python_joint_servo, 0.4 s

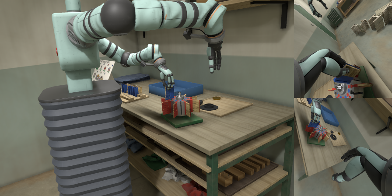R joints 29 91 -29 95 133 -67 -20, 440 -421 1153, 0 1 -100, 71 70 0, 52, tips 13 7 105, 17 72 105, 4 72 105. L joints 50 20 -57 101 68 -80 35, 389 -81 1024, 1 1 -100, -43 90 0, 2, tips 13 -32 104, 18 -47 105, 4 -46 106. Torso joints 401. Base. Camera -17 -1131 1286, 26 93 -27, 95 -29 -8
right.servo_j([0.504, 1.585, -0.498, 1.666, 2.321, -1.173, -0.346])
right.gripper.move(0.052)
right.move_thumb(0.013, 0.007, 0.105)
right.move_index(0.017, 0.072, 0.105)
right.move_middle(0.004, 0.072, 0.105)
left.servo_j([0.867, 0.345, -0.993, 1.770, 1.192, -1.399, 0.614])
left.gripper.move(0.002)
left.move_thumb(0.013, -0.032, 0.104)
left.move_index(0.018, -0.047, 0.105)
left.move_middle(0.004, -0.046, 0.106)
torso.move(0.401)
base.move(0.000, 0.000, 0.000)

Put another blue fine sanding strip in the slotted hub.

right.servo_j([0.504, 1.584, -0.497, 1.664, 2.322, -1.174, -0.348])
right.gripper.move(0.053)
left.servo_j([0.858, 0.331, -1.004, 1.738, 1.180, -1.368, 0.574])
left.gripper.move(0.000)
left.move_thumb(0.014, -0.044, 0.100)
left.move_index(0.017, -0.039, 0.102)
left.move_middle(0.004, -0.039, 0.103)
